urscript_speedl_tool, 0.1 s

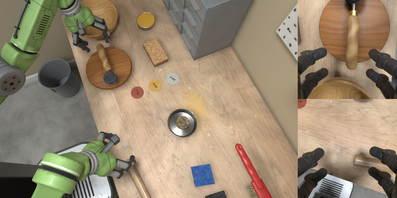R -138 694 71, 30 92 26, 66 0 -75, 69, tips 18 -43 146, 18 42 147, -18 42 147, -18 -42 146. L -243 703 472, 21 97 -12, -92 15 -37, 63, tips 18 40 146, 18 -40 147, -18 -40 146, -18 40 147. Camera 823, -6 94 32, 100 7 0

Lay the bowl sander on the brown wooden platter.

halt
